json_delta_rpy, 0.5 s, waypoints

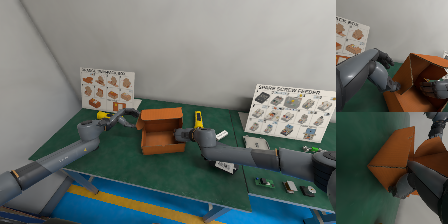R 584 3 835, 67 3 -74, -9 99 -5, 4, tips 13 38 121, 24 57 123, 6 60 123, -14 61 121. L 559 252 957, 24 -82 -51, -96 -14 -23, 54, tips 17 -10 123, 27 -81 125, 6 -81 125, -16 -81 121. Base. Head 9 43. Camera 129 13 1443, 72 12 -68, 16 -99 0

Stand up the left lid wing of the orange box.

{"right": {"position": {"x": 1.5, "y": -3.0, "z": -9.3}, "rotation": {"roll": -1.3, "pitch": 0.3, "yaw": -2.1}, "grip": 0.00, "thumb": {"thumb_x": 7.7, "thumb_y": 24.1, "thumb_z": -10.7}, "index": {"index_x": -0.9, "index_y": -13.5, "index_z": -5.2}, "middle": {"middle_x": 0.0, "middle_y": -6.1, "middle_z": -2.1}, "ring": {"ring_x": 0.2, "ring_y": -5.1, "ring_z": -1.5}}, "left": {"position": {"x": 11.6, "y": -23.9, "z": -1.5}, "rotation": {"roll": -0.9, "pitch": 5.2, "yaw": -0.2}, "grip": 0.58, "thumb": {"thumb_x": 1.4, "thumb_y": 0.6, "thumb_z": 1.0}, "index": {"index_x": -0.1, "index_y": -0.5, "index_z": 0.0}, "middle": {"middle_x": 0.0, "middle_y": -0.4, "middle_z": 0.0}, "ring": {"ring_x": 0.1, "ring_y": -0.5, "ring_z": 0.0}}, "head": {"pan": 0.2, "tilt": 0.0}}
